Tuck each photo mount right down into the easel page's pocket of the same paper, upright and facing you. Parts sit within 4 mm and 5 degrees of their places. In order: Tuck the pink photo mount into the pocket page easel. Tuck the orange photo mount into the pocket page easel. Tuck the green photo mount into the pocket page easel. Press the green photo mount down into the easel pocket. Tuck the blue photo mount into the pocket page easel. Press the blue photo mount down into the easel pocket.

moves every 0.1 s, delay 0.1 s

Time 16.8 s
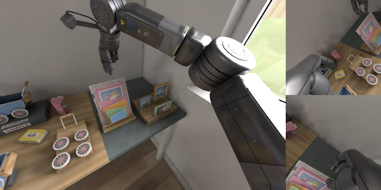C539 R463548350505599491451510587022t515529624i524566626m507565626r490541565l479539559e543521305 L405535274500600500518500402096t515512623i521394624m504394625r487393622l472396602e370521191 E489529

R558513516504499502500
R557514516503499502500
R557514516503499502500
R556515517503499502500
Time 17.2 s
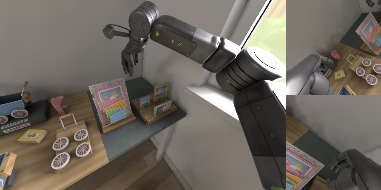C539 R485553357502600497450504587022t515529624i524566626m507565626r490540566l479539559e565527306 L405535274500600500518500402096t515512623i521394624m504394625r487393622l472396602e370521191 E489529

R556516517504499502500
R556518517504499502500
R556519516504499502500
R554521516504499502500
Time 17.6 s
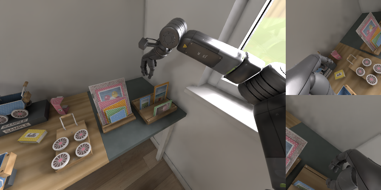C539 R507560364499600502449498586022t515529624i524566626m507565626r490540566l479539559e584535303 L405535274500600500518500402096t515512623i521394624m504394625r487393622l472396602e370521191 E489529

R544525512504499502500
R533528508505500503500
R518529503e519513489
R507526500e510509494
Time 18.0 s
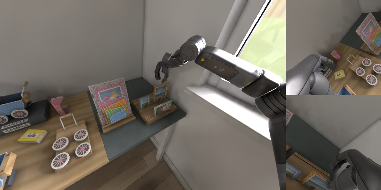C539 R524570370495600508448491585022t515529624i524566626m507565626r490540566l479539559e598543297 L405535274500600500518500402096t515512623i521394624m504394625r487393622l472396602e369521191 E489529

R501516499
hold
hold
hold
